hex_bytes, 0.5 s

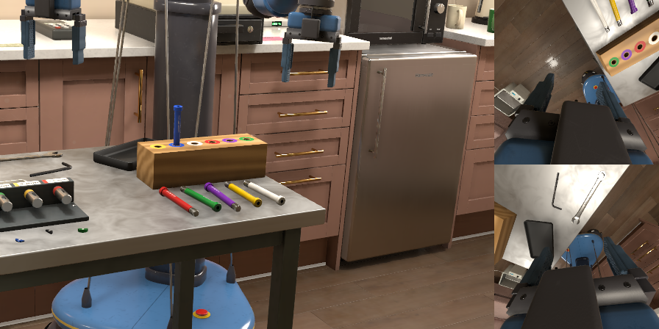R -361 282 1604, 0 100 0, -97 0 25, 94. L 138 290 1573, -2 100 -9, -97 0 25, 79. Camera 489, 2 29 96, 100 -6 0

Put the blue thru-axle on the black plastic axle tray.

8007FD8008008007FE00095ABE79667F8C6D7F87BE
